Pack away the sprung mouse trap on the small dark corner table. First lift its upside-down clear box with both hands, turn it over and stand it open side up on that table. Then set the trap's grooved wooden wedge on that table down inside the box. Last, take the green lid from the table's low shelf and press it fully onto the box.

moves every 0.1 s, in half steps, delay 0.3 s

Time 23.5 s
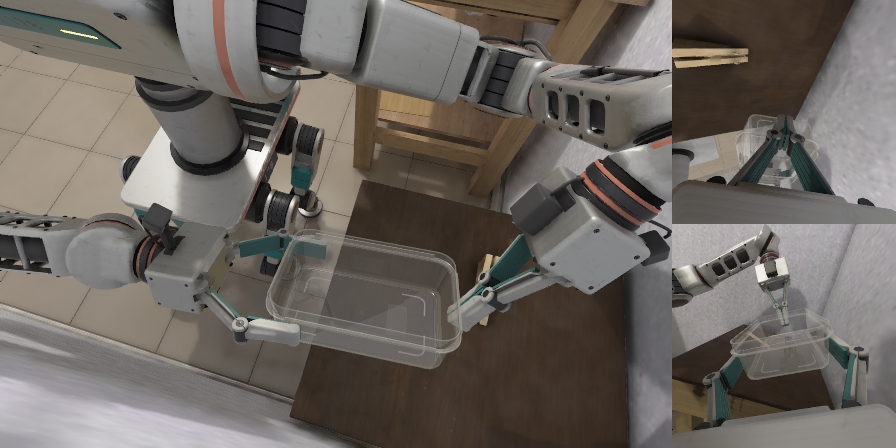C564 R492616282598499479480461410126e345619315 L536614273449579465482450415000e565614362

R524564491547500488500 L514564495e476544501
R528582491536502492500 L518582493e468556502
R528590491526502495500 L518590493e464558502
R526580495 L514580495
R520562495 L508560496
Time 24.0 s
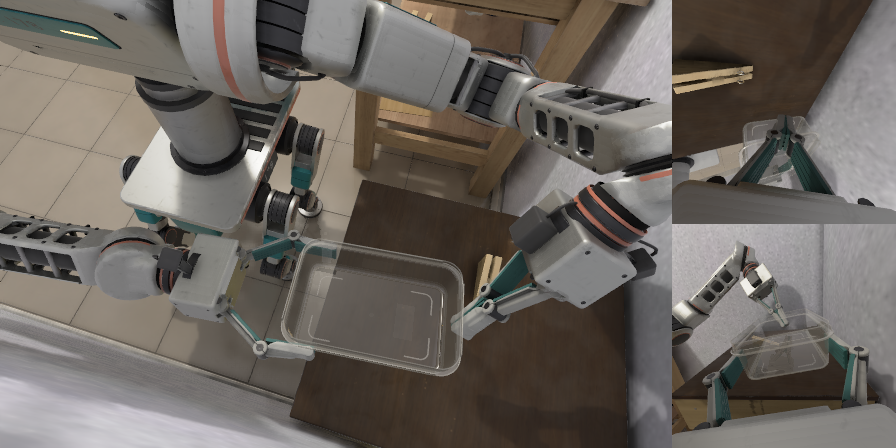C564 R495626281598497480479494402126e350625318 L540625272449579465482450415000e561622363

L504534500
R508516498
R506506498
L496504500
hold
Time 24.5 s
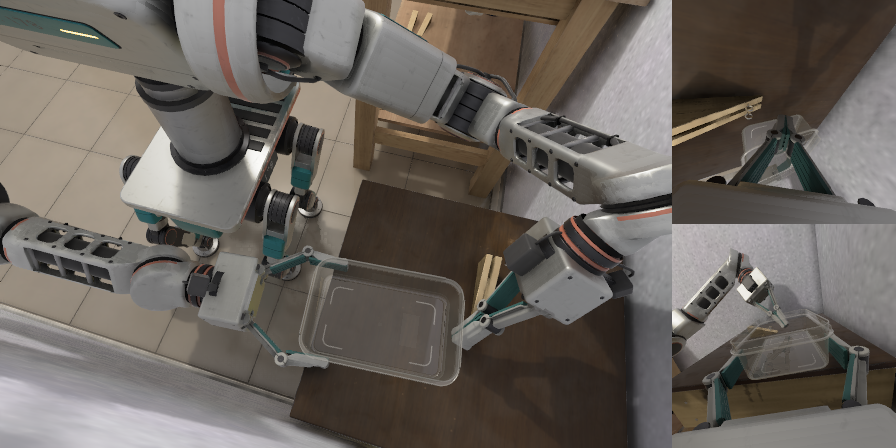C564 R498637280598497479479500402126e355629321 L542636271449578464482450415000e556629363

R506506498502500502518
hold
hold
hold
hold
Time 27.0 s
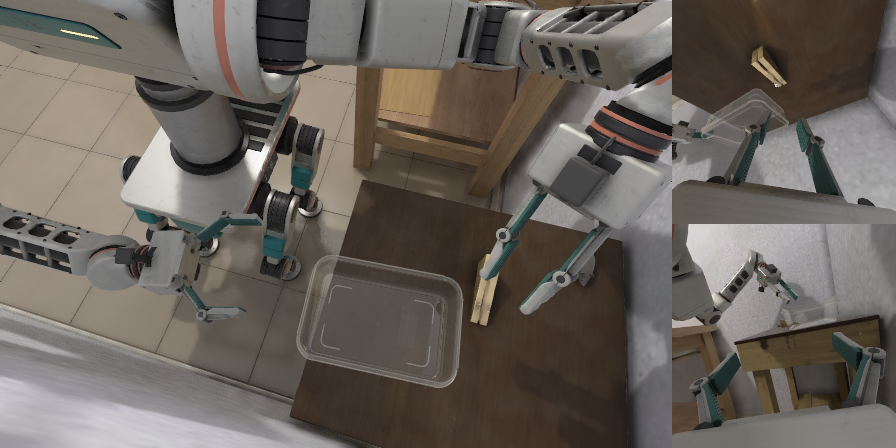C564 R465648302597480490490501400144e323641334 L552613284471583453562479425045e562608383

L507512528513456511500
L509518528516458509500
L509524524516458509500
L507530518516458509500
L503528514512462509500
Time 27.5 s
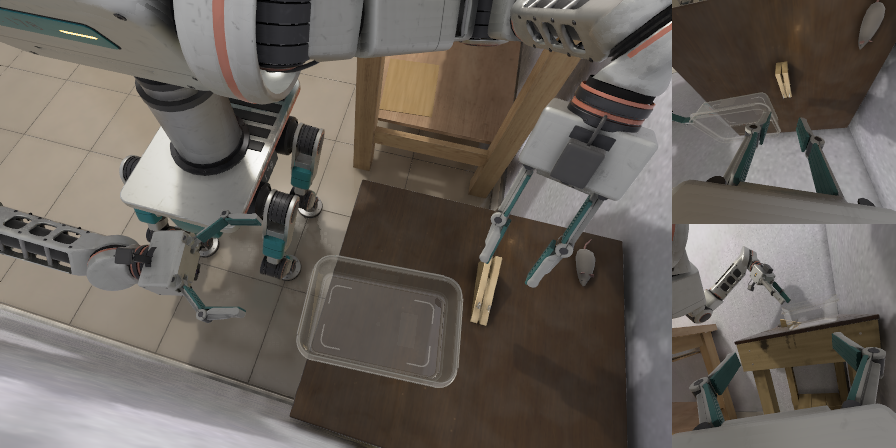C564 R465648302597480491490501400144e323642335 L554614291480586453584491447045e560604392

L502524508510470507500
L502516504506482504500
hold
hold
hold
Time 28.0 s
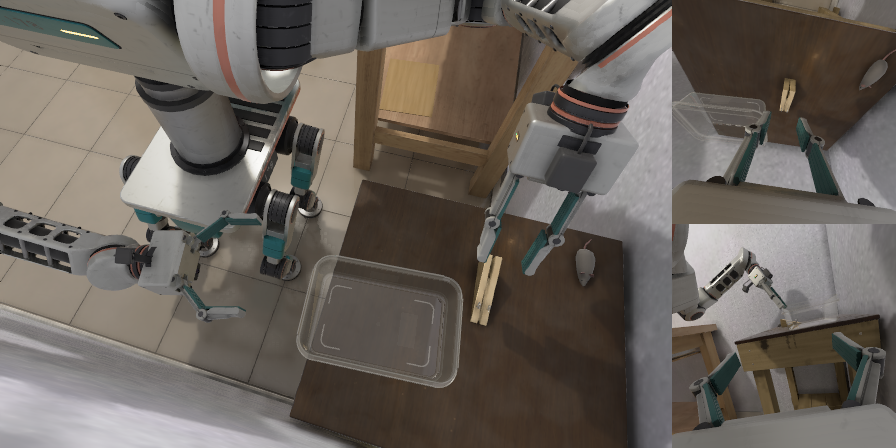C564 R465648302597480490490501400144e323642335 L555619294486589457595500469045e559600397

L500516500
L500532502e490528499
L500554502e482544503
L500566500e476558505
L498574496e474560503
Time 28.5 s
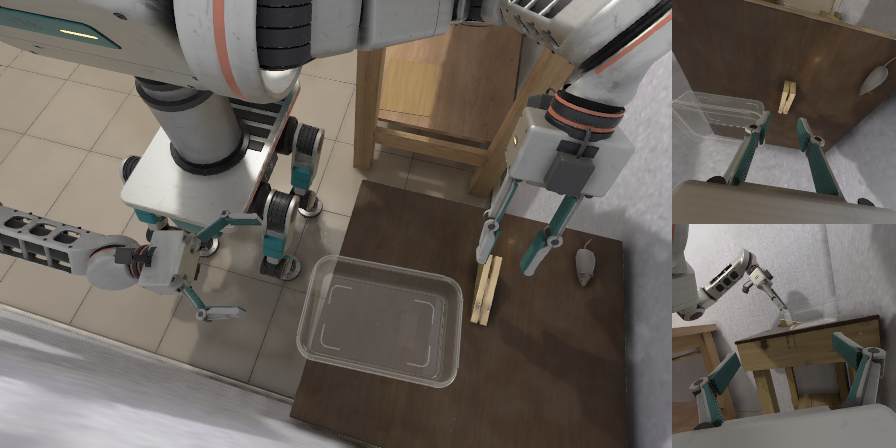C564 R465648302597480490490501400144e323642335 L555622294486589457596500470045e558601397

L497572490500498498500e476558495
L497560488e482544495
L497544488e488532493
L496524492500500500500
hold
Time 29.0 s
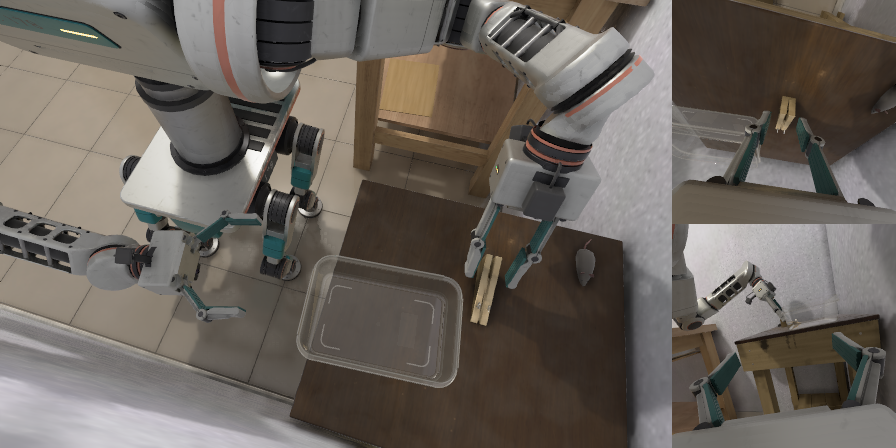C564 R465648302597480490490501400144e323641335 L555636293487589457596500471045e553613397

hold
L500500500500500500471
hold
hold
hold
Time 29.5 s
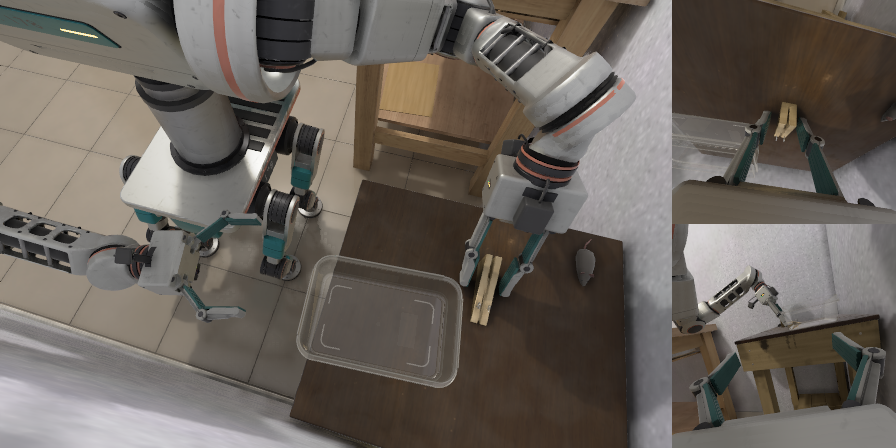C564 R465648302597480490490501400144e323641335 L554639292487589457596500471045e552615396

hold
hold
L500500500500500500494
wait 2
L502476500
L500450500
L494420498
L484406495500504500500e539428484
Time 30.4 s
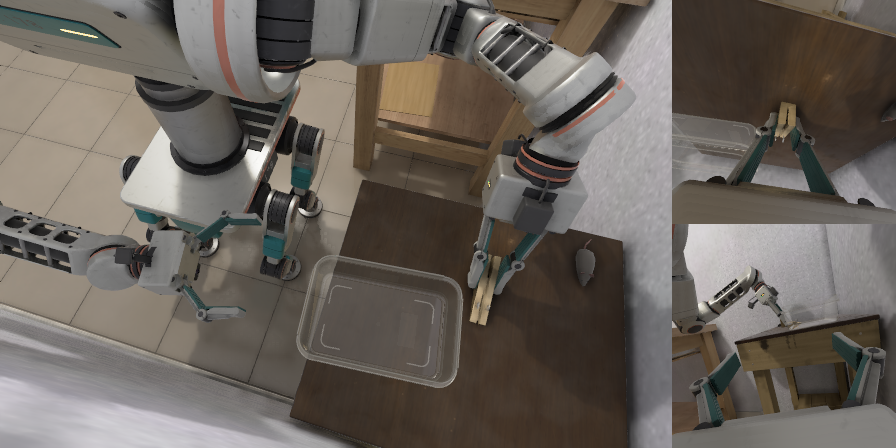C564 R465648302597480490490501400144e323641335 L554639292487589457596500471021e552615396

L476416491500516500500e535444478
L471436488500530500500
L467458486500540500500
L461468484500544502500
L455476482500546500500
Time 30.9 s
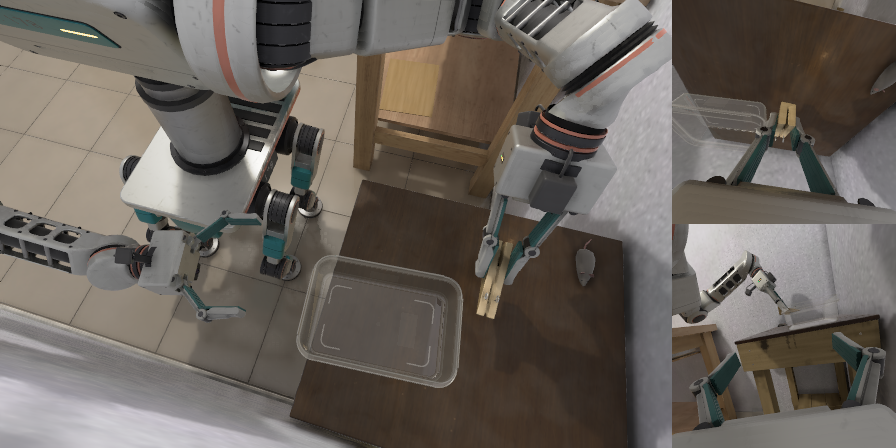C564 R465648302597480490490501400144e323642335 L551622291484589458593499464021e560602393

L449480479500544500500
L443486477500544500500
L439488477500544502500
L437494475500544502500
L435496475500544502500
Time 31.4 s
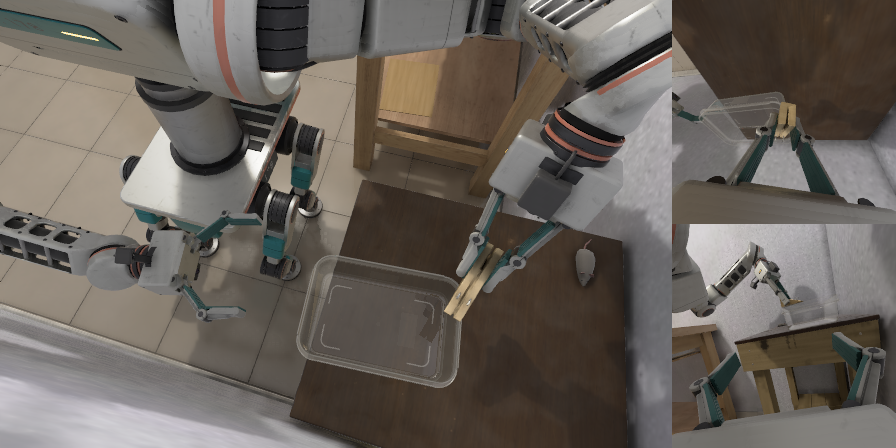C564 R465648302597480490490501400144e323642335 L542617287472589465577500436021e565597384

L435502475500544500500
L435504475498544500500
L439508477498546500500
L443512479500546502500
L453516481500544502500
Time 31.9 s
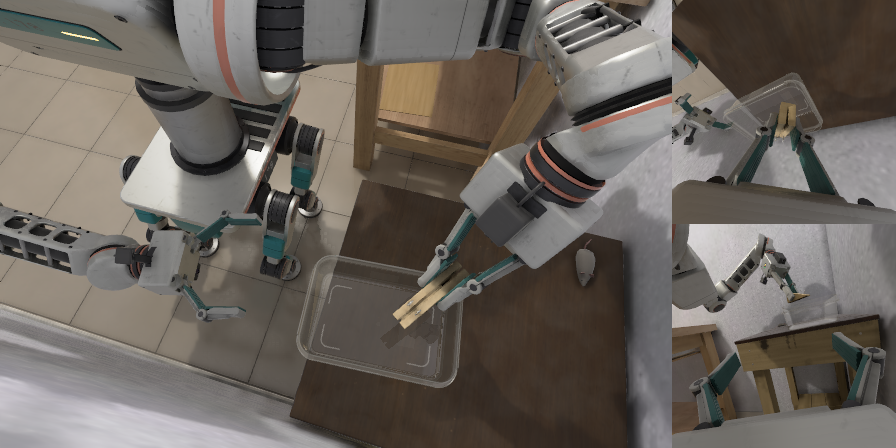C564 R465648302597480490490501400144e323642335 L529616281462589476553500415021e570594371

L463520486500542500500
L476518491500534500500
L486514497500526500500
L496508500500516500500
L500504500
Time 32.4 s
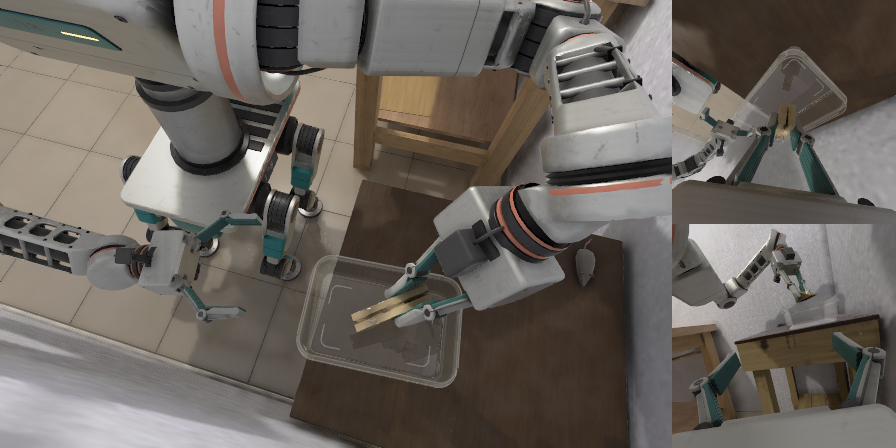C564 R465648302597480490490501400144e323642335 L519619278456589489524500403021e572592359

L500502500
hold
hold
hold
L500514500
L500528500
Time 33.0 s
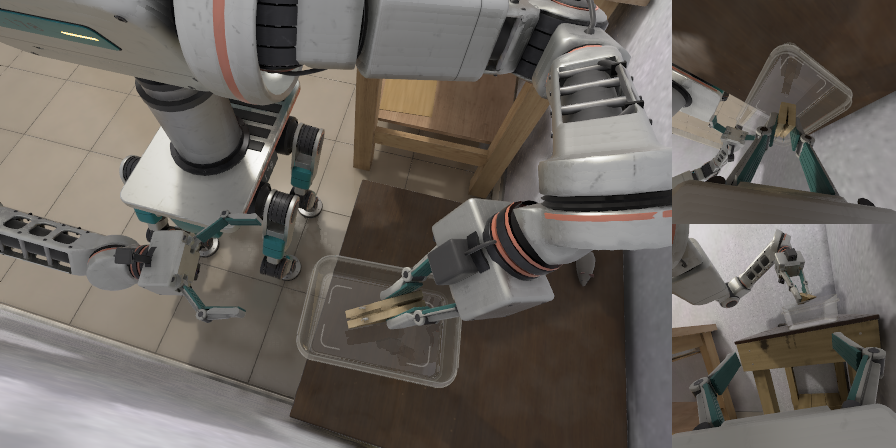C564 R465648302597480490490501400144e323642335 L518621277455589492517500401021e572592357

L500548498502500500500e496524504
L498560498
L498568498502502500500
L498568500502502500500
L500556500
L500542500
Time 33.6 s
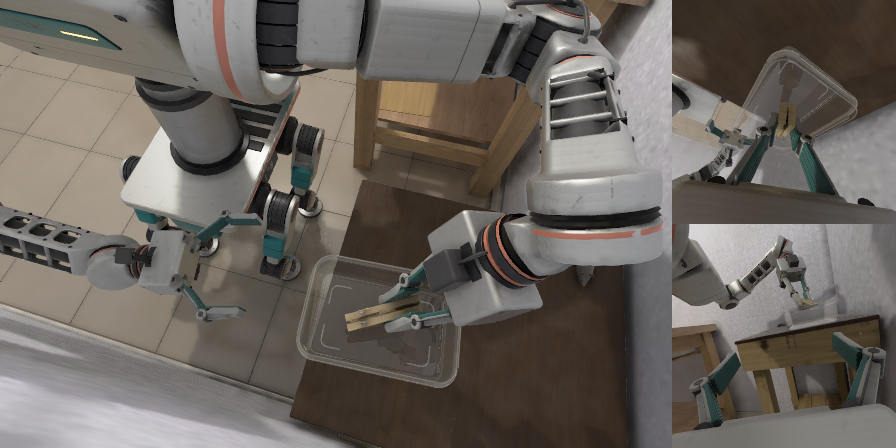C564 R465648302597480490490501400144e323642335 L518629277455589494517501401021e571596358

L500522500
L500510500
hold
hold
L500500500502500500520
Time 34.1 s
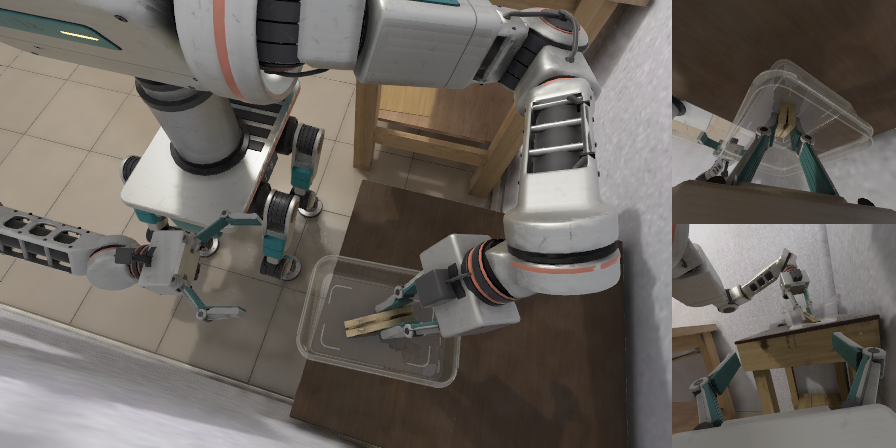C564 R465648302597480490490501400144e323642335 L518638277455589495516502401021e570599360

hold
hold
hold
hold
hold
L500500500
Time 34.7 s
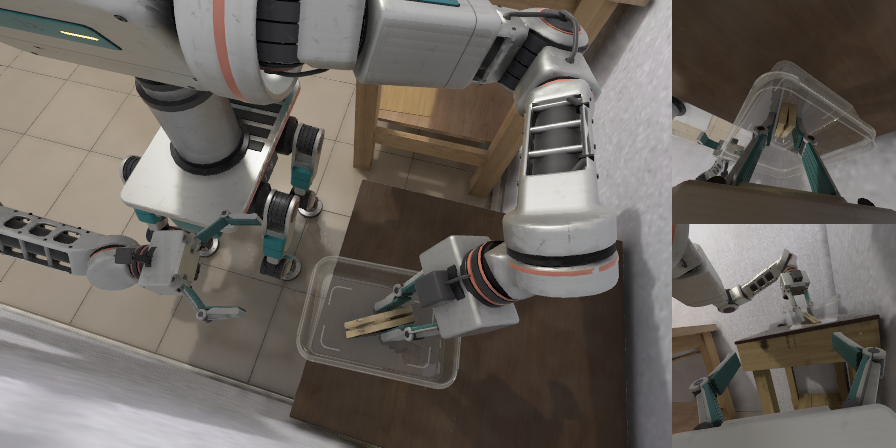C564 R465648302597480490490501400144e323642335 L518638277455589495516503401042e570599359

L500492500
L500480500
L500456500
L500432500
L500404500
L500388500
L498390500500500500500
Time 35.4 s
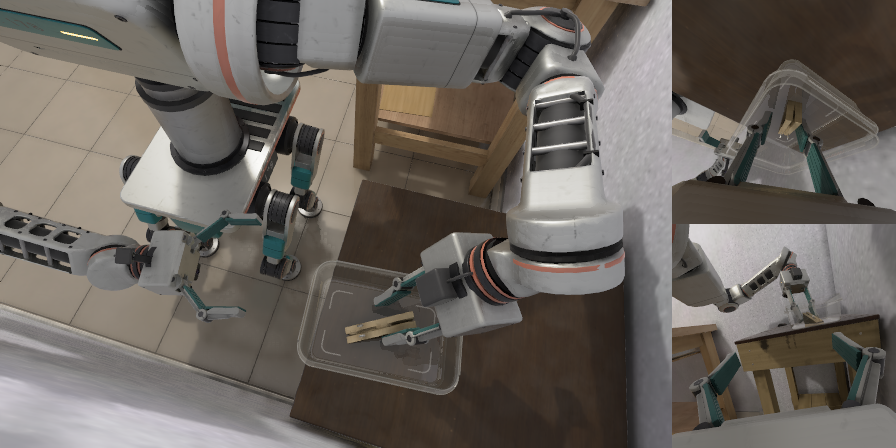C564 R465648302597480490490501400144e323642335 L518634277455589495516503401042e571597358

L500410500500498500500
L506444504502486502500
L515476511502470504500
L521496517504460506500
L527502519504456506500
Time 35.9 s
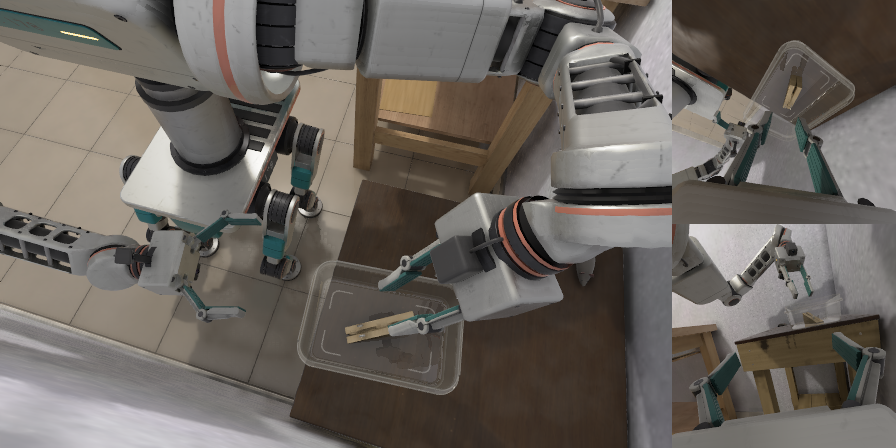C564 R465648302597479490490501400144e323642335 L518613277455589494517502401042e573589354

L527504521506456508500
L531504524506454508500
L533502526507454510500
L535502526509456511500
L537502528509456511500
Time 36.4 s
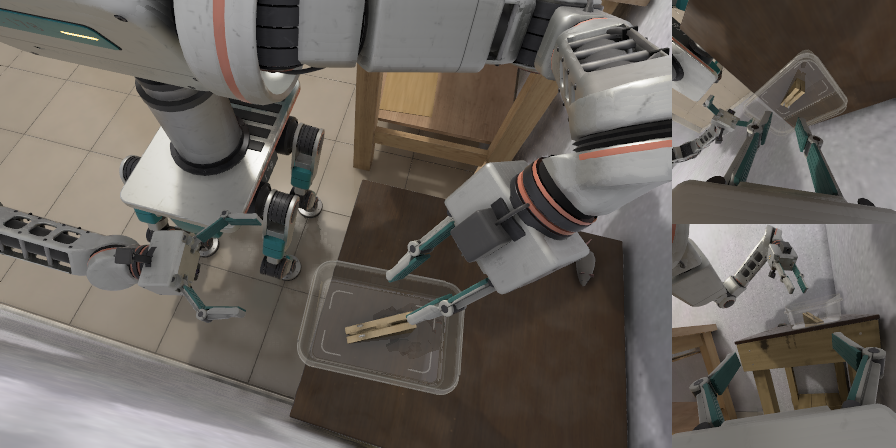C564 R465648302597480490490501400144e323642335 L523612281455588484544506410042e571593366

L538504530509456511500
L540506534511456513500
L540506536511458515500
L542510538513458515500
L542510538513458515500e475506563
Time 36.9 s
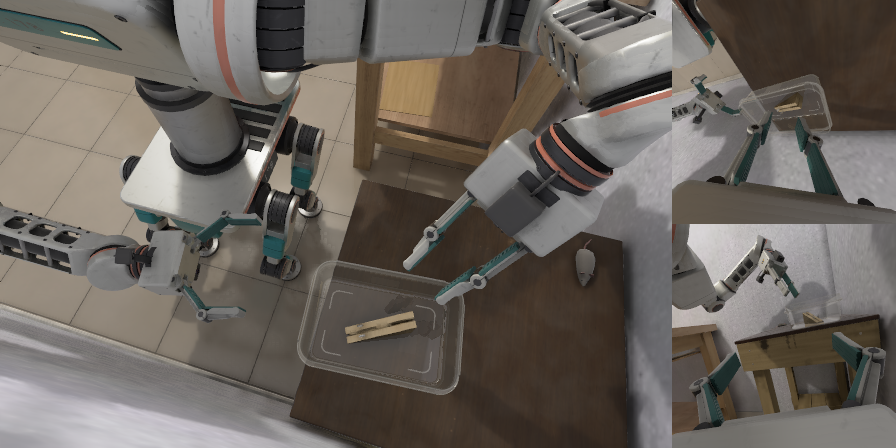C564 R465648302597480491490501400144e323642335 L530613287455585474570515430042e567595380

L542512540513458515500
L542516542513460515500
L544518546515460515500
L544518546515460517500
L546518548515460517500
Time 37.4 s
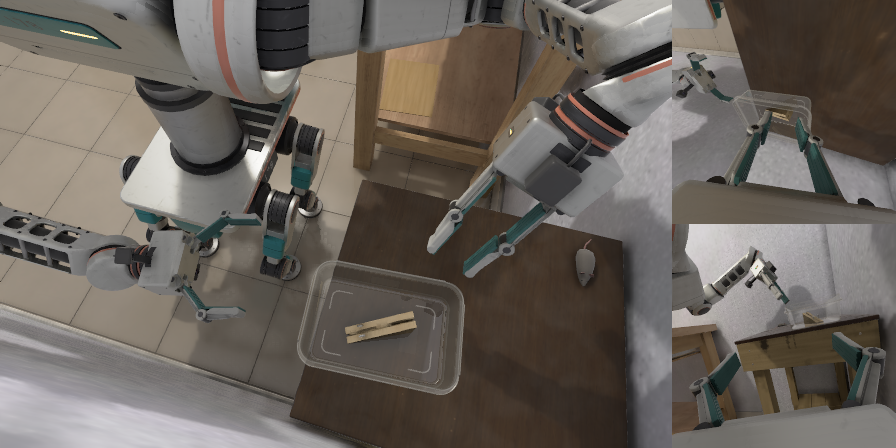C564 R465648302597480490490501400144e323641335 L539614295455583467585529456042e561596394

L545520550515460517500
L547522553515460517500e461498556
L547524553515458515500
L549528555513458517500
L549530555513460517500
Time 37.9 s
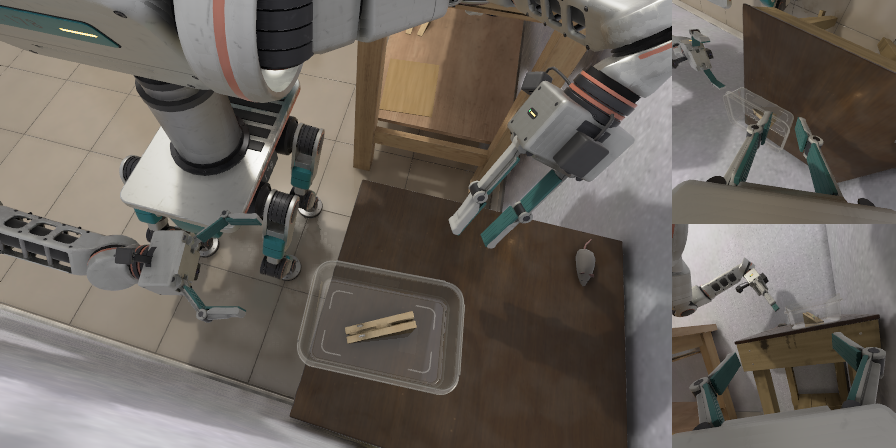C564 R465648302597480490490501400144e323641335 L548619305455581463589543486042e554594407

L549534557513460517500
L547536557515460517500
L547538559515460517500e464500536
L547540559513460519500
L547544557513460519500
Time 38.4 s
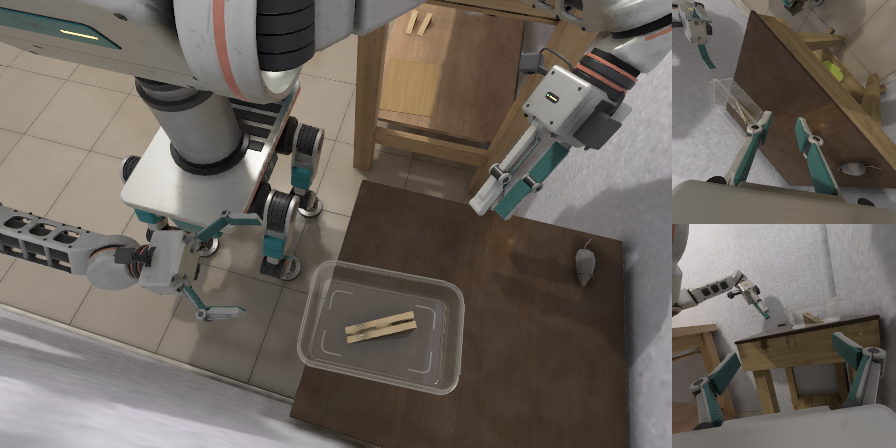C564 R465648302597480490490501400144e323642335 L558625317457579457583554516042e545594416

L545548554513460519500e469506526
L541552554515460519500e471528516
L541556552515460519500e471538513
L539566550515462519500e476536509
L538572546515462519500e478528509
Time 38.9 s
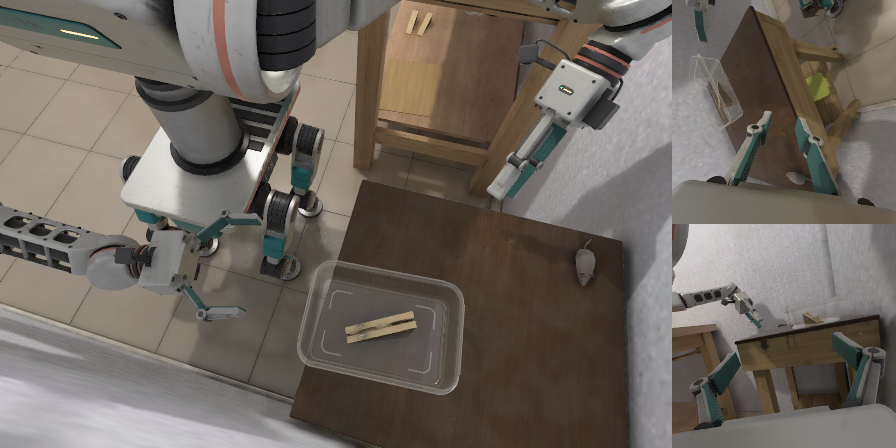C564 R465648302597480490490501400144e323642335 L568634329459578452566561544042e538595422

L534578544515462519500e480524507
L534582544517460519500e480526505
L530586542517460519500
L528586540517460519500
L526586537517460517500
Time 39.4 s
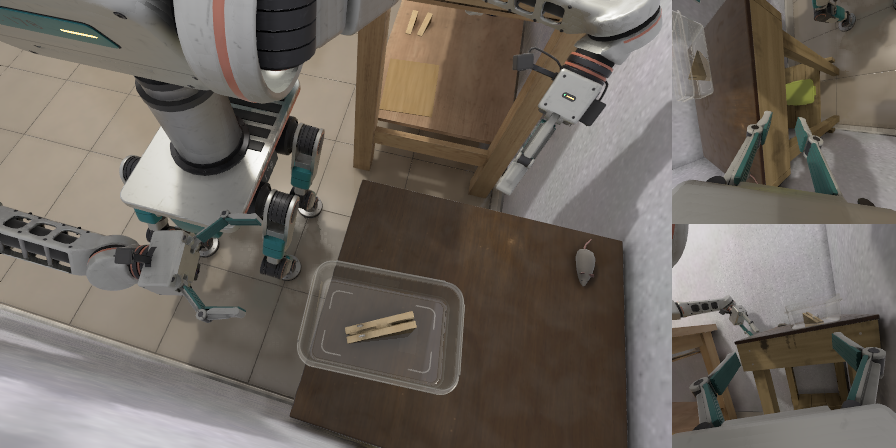C564 R465648302597480490490501400144e323642335 L576648339462577449541564565042e534602424

L524588535517462517500
L522588533517462517500e490532493
L522586533515460519500
L518586531515460519500
L516586531515460519500
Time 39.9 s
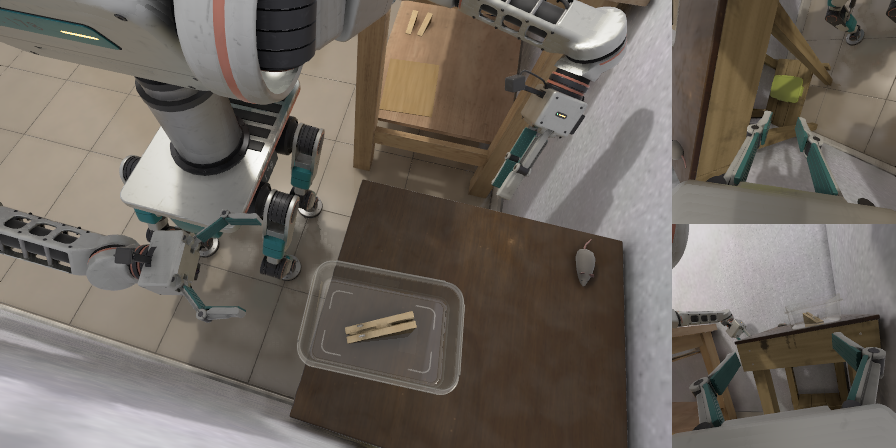C564 R465648302597480490490501400144e323642335 L581666347465578448511559580042e531607423

L515584527515460517500
L513584527515460517500e491532489
L511582525515460519500e493532488
L509582524513460519540e489534487
L507582522513460519540
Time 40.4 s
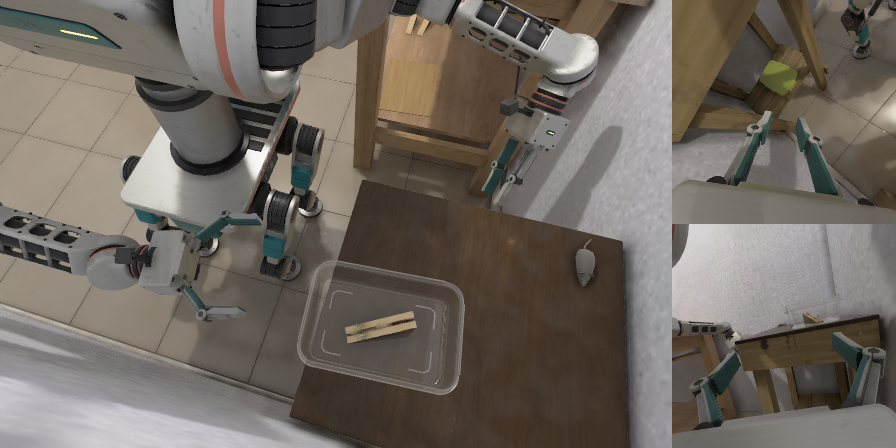C564 R465648302597480490490501400144e323642335 L585684353469579446479549584042e530614421

L505580522513460519540
L501580520513460519540
L499578518513460519540
L497578518513460519540
L497578516513460519540
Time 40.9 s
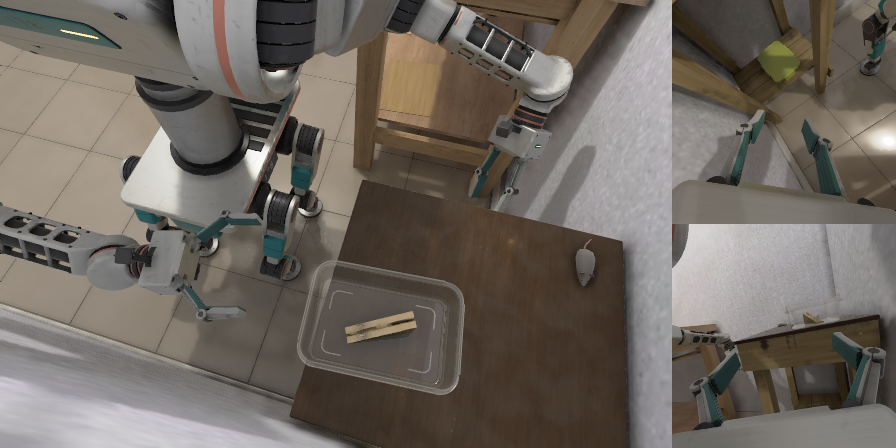C564 R465648302597480490490501400144e323642335 L586701358474579445449537578082e528620418

L495578516511460519526
L493578516511460519500e489536479
L489576515511460519500
L487576513511458519500
L485576513511460521500
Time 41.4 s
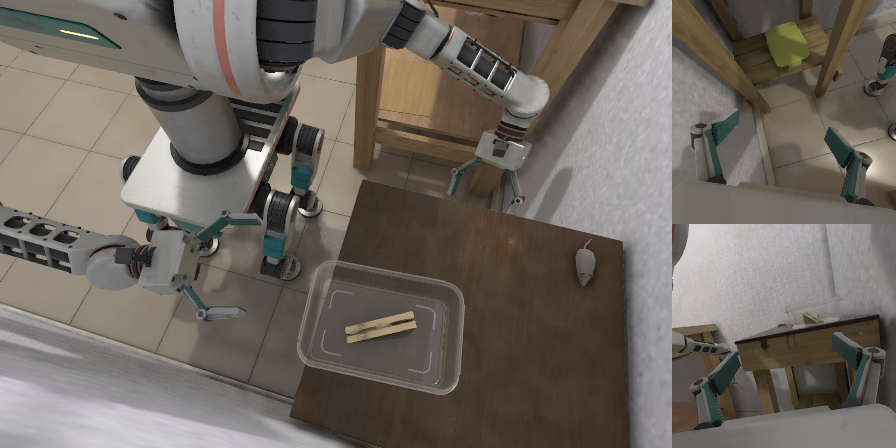C564 R465648302597480490490501400144e323642335 L586718362478580445424521562144e527626414

L483572513511460519500
L485560511509466517500
L485546509507474512500
L492528506
hold
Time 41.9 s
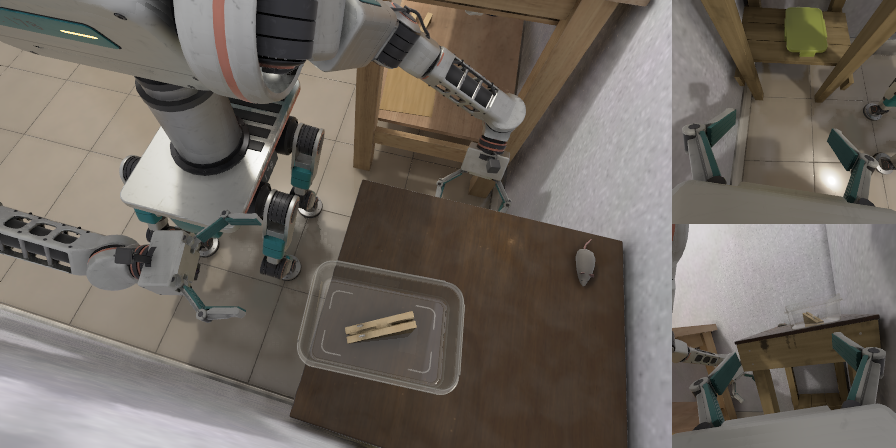C564 R465648302597480490490501400144e323642335 L583733364482581445407505538144e525633410

L500504500502498500500
hold
hold
hold
L487502479
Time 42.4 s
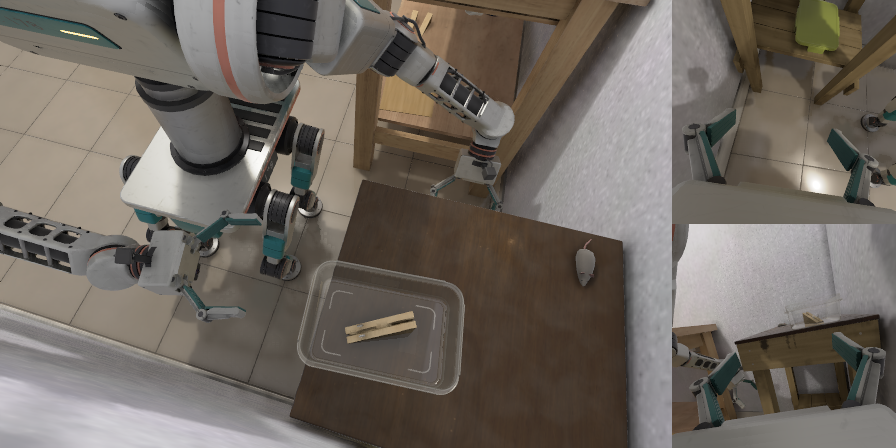C564 R465648302597480490490501400144e323642335 L581738365484582445404500529144e525634409

L474504455
L458506422
L449508403
L446510389e476518497
L446510385e481526487
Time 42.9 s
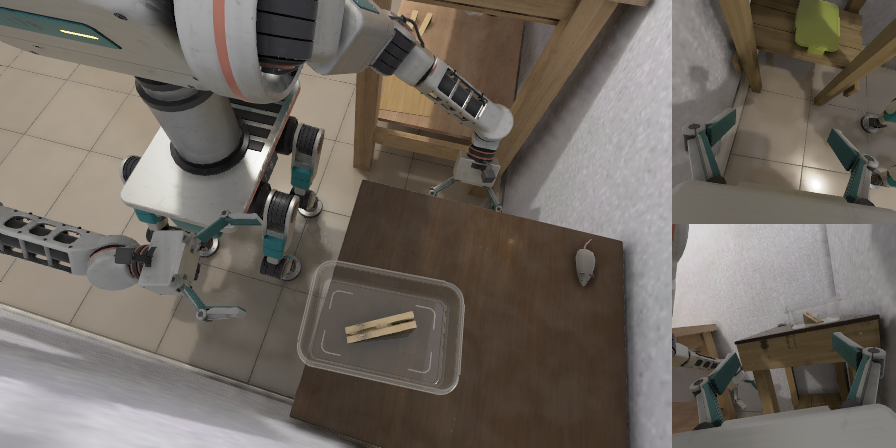C564 R465648302597480490490501400144e323642335 L579739361484582446404500529144e523635410

L448510381
L448510381
L448512381
L448512381
L446514383
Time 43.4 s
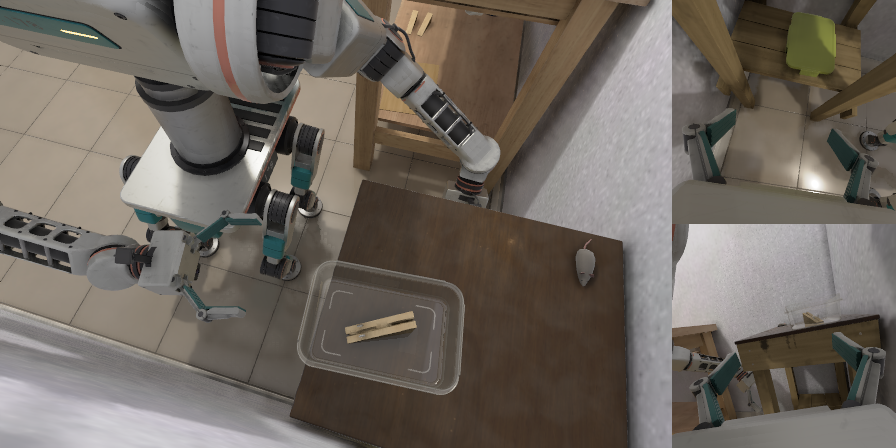C564 R465648302597480490490501400144e323642335 L568741338484582446404500529144e519639408

L444514385e500534454
L442518387e493538450
L438522389
L431532398500496500500
L429540410500492500500
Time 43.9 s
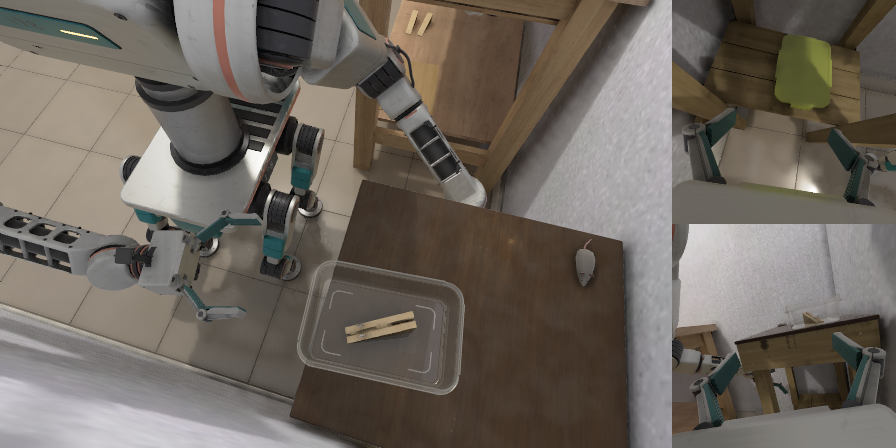C564 R465648302597480490490501400144e323641335 L557744313484582446404500529144e520645400

L437544437500490500500
L454542464500492500500
L475528485
hold
L496504498
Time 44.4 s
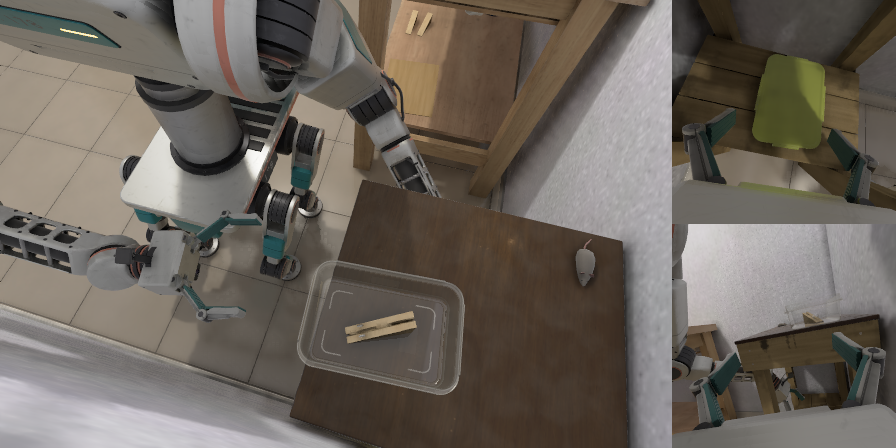C564 R465648302597480490490501400144e323641335 L544751294486582445403500525144e514653390

hold
hold
L502520506498500500500
L503538510
L502554506
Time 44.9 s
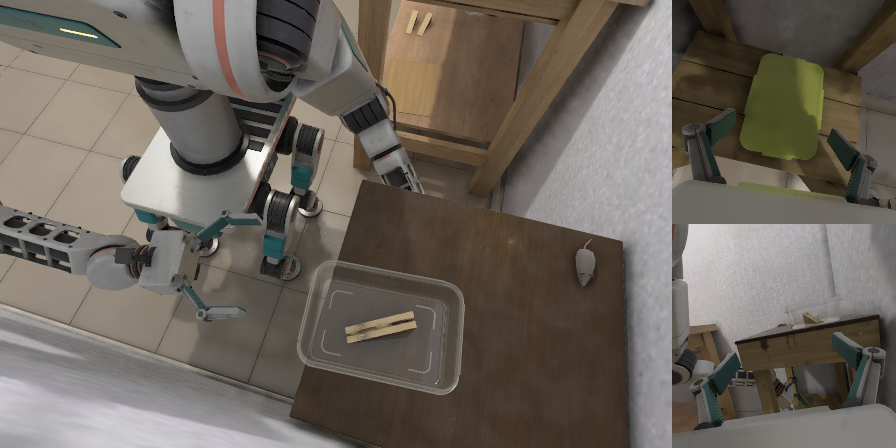C564 R465648302597480490490501400144e323641335 L542754293486582445403500524144e513654389

L498556496
L496540492
hold
hold
L500502500500500500481
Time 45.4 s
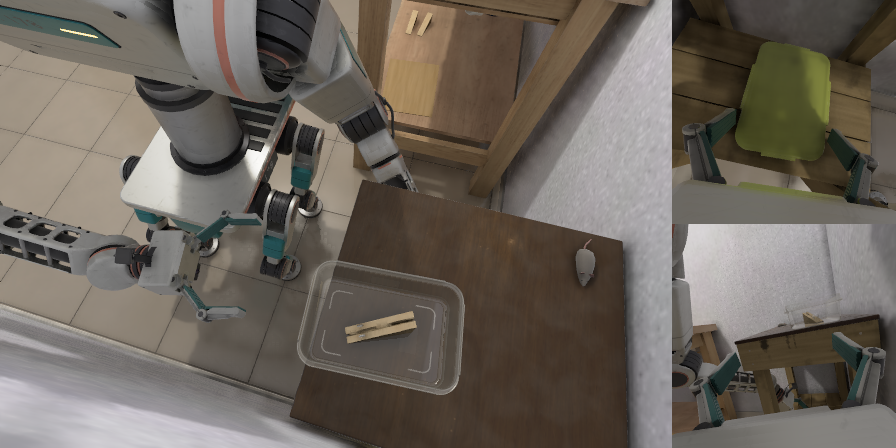C564 R465648302597480490490501400144e323641335 L542763293486581444403500524144e512657383

hold
hold
hold
hold
hold
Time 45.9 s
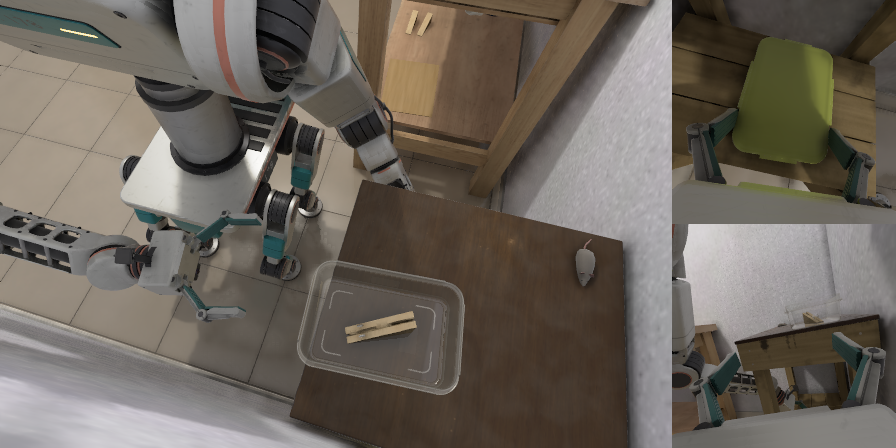C564 R465648302597480490490501400144e323641335 L542764293486582444403500524135e512657382

hold
L506478500
L514454505e510486531
L537428518500504500500e526472545
L556422539500508500500
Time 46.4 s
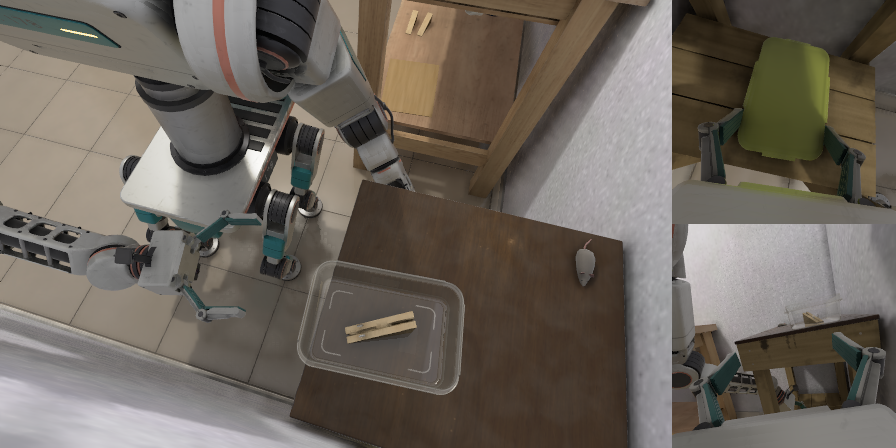C564 R465648302597480490490501400144e323641335 L542763293486582444403500524126e512657383

L567430566500510500500
L568444586
L563458601
L560468607
L554474613498502502500e499466550
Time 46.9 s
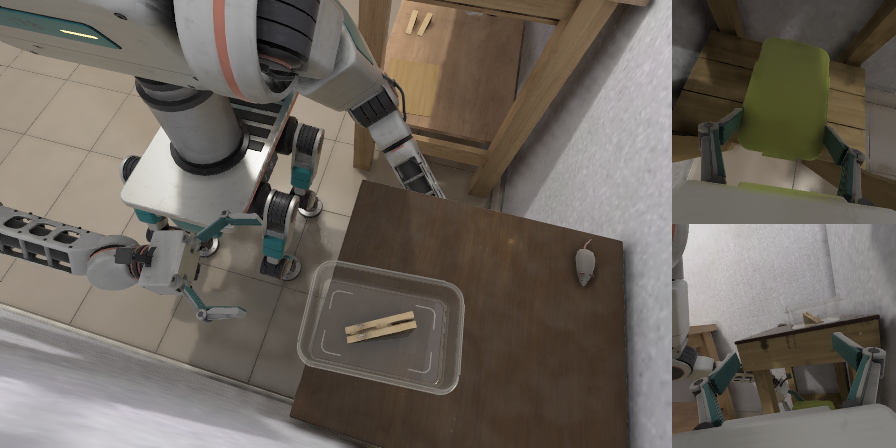C564 R465648302597480490490501400144e323642335 L552749302484582445404500528126e519649394

L552478617
L550480619
L550482619500500500500
L550484619
L550486619
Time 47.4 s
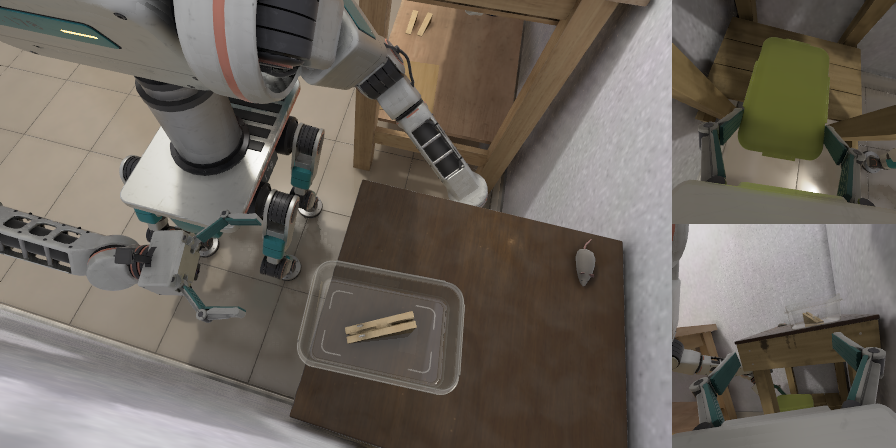C564 R465648302597480490490501400144e323642335 L564743326483581444404500529126e520642404

L552488619
L552488617e512484509
L556488615
L554488607
L540492576
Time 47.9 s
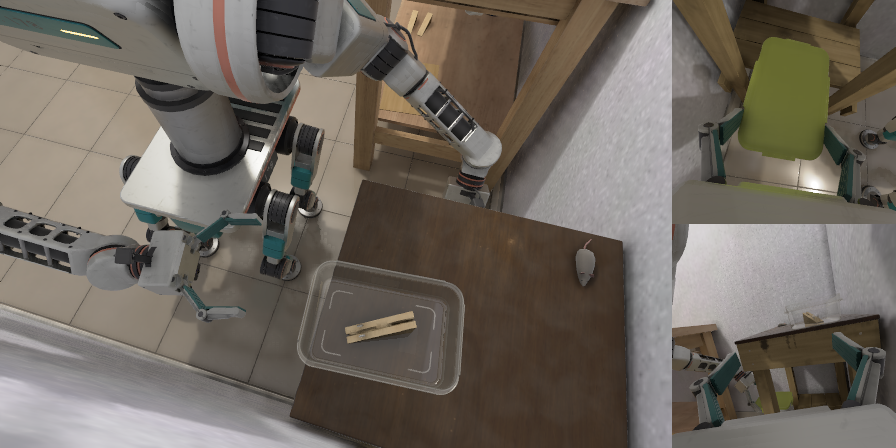C564 R465648302597480490490501400144e323641335 L574740351483581444404500529126e521636409

L522496539
hold
hold
hold
hold
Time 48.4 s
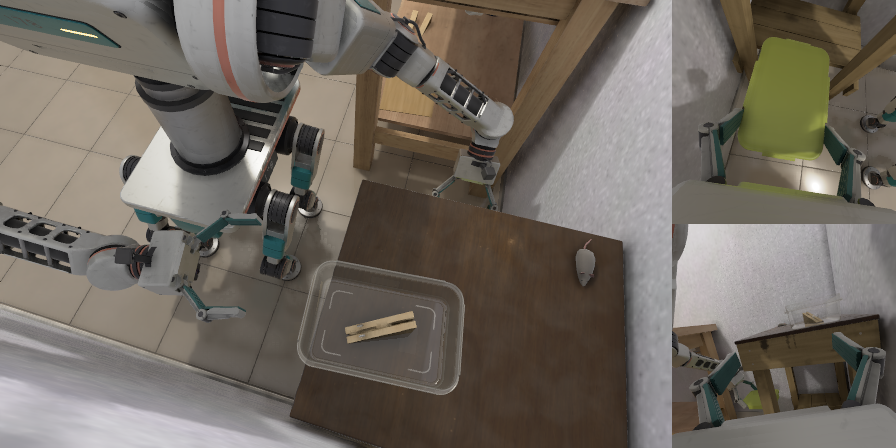C564 R465648302597480490490501400144e323641335 L581739366483581444404500529126e525635408

R500494498498500500500 L498496496
R500476498496500500500e504480506 L497486490498500500500e505482510
R498454496e505456514 L495470486496500502500e511462521
R498436498496500502500e509436522 L495450486e516442533
R500432500e511430527 L498436494e516430543
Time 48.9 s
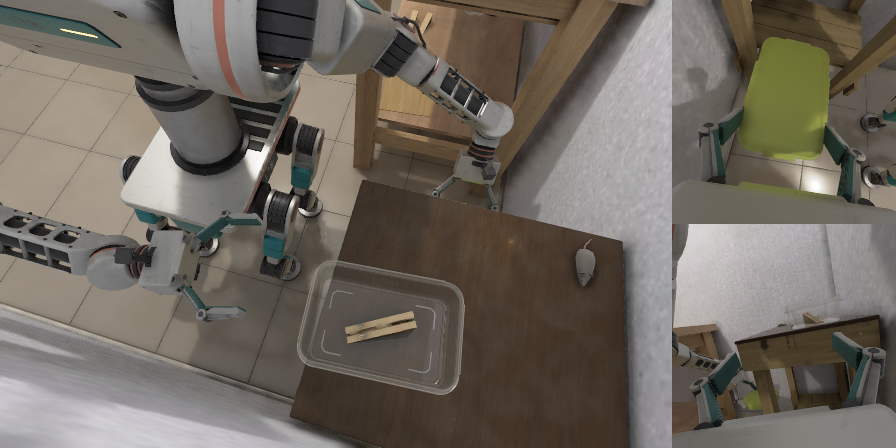C564 R465647302597480491490500400144e324641335 L581738365483581444404500529126e525634409

R500438500e513434529 L502434502e516428545
R500446502502500500500e515440529 L504438508e518430541
R502458504504500498500e516446531 L503448514502500500500e518434535
R502476504e520458531 L505460516502500498500e519442525
R502492502504500498500e515480525 L503478516504500498500
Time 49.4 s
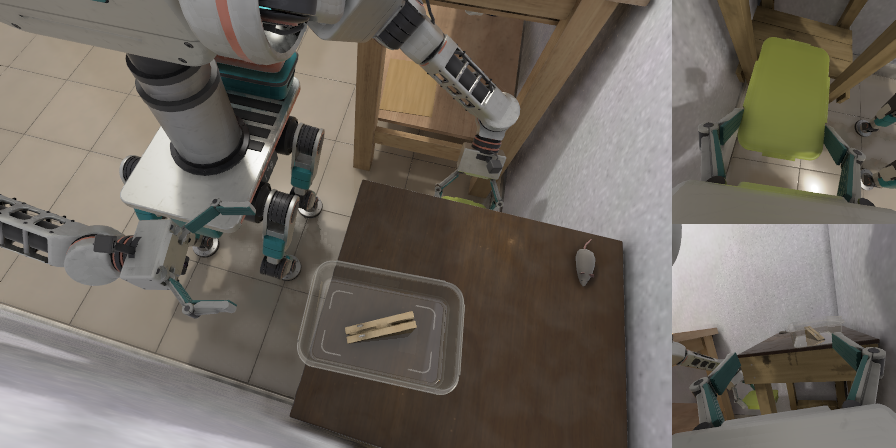C564 R465633301598480491491498400144e325627340 L580726363483580443404500529126e528621417

Re509494515
hold
L500498498
hold
hold
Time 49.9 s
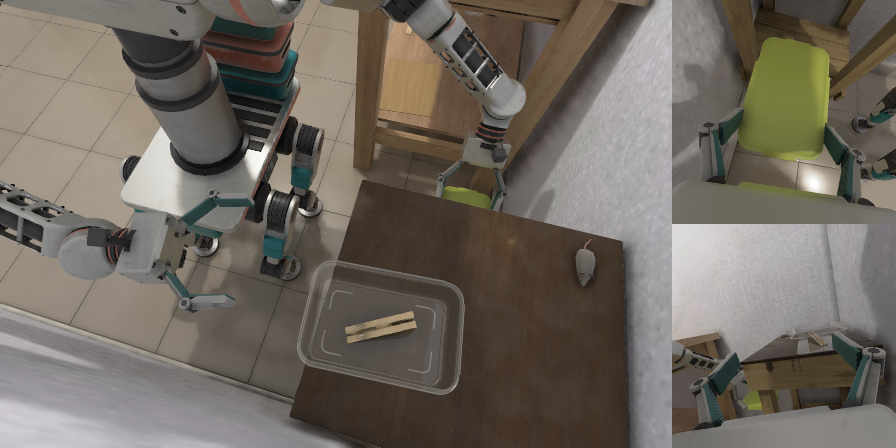C564 R465631302597479491491501400144e328622344 L581722366484582445404500529126e531613420

L504476500498510500500
L506448500496520498500
L510414505494530498500
L510392505494538496500
L510378509492540496500
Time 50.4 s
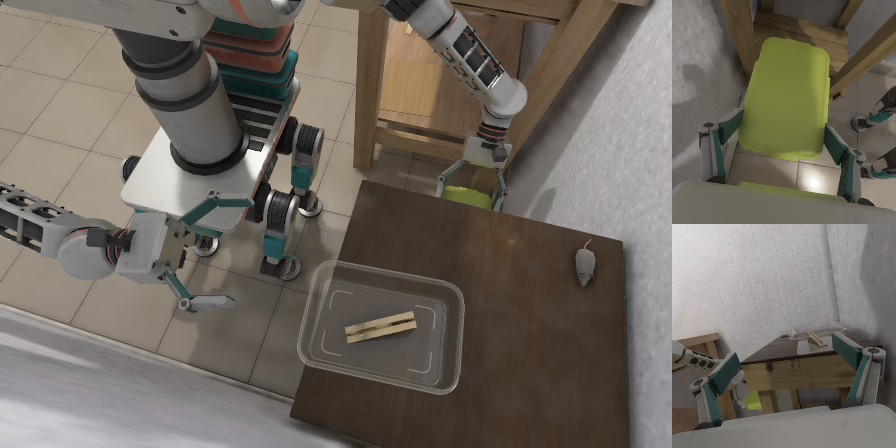C564 R465630302597479491491501400144e328622344 L582718366481581445406501533126e532611421

L508374508492542496500e515448527
L505372510490540495500e497468524
L505370510490538495500e485488519
L503370510488536493500e483496515
R500500502 L501370510488536493500e481502513
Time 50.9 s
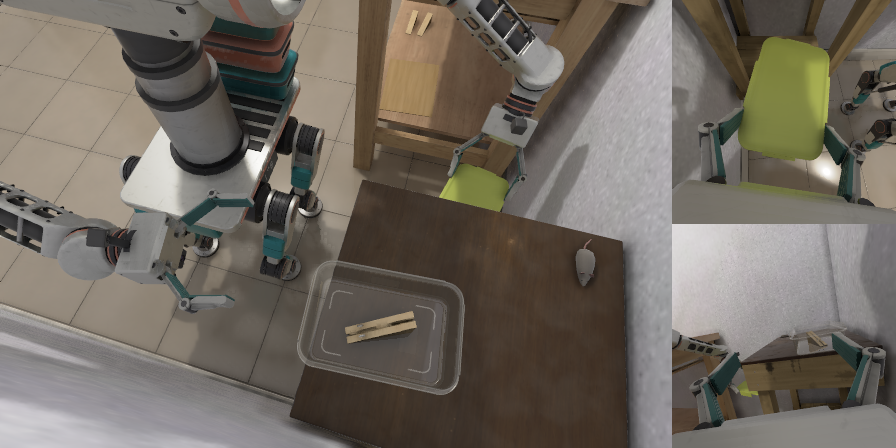C564 R465630302597479491491501400144e328622344 L584694367470580448419506558126e535599428

L497370510488534493500e483502511
L494370506486532493500e489494509
L490372501486530491500e495482514
R500500500e498504500 L484374493486530491500e497476514
Re498502500 L475376481486532491500e501474514
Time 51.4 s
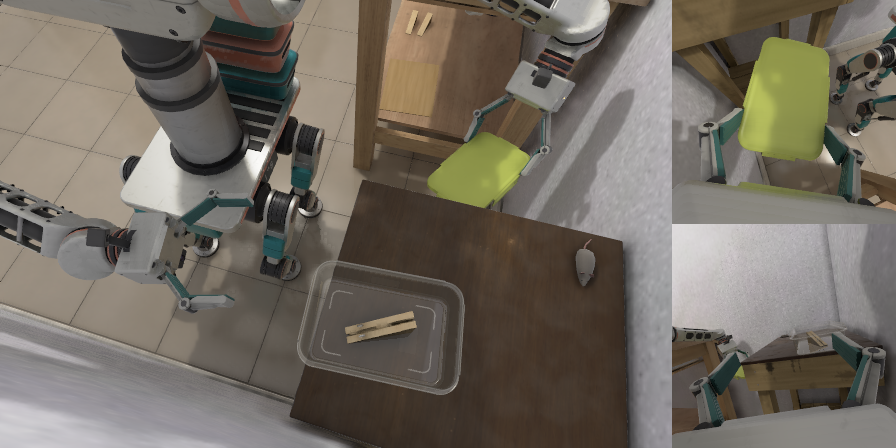C564 R465630302597479491491500400144e328622344 L584666369462578451436516575126e532598431

L466380468486532491500e505466514
L456394456490532491500e511460513
L443406441494534492500e516468505
L432422428498536494500e522486491
L426436422500536494500e531488484
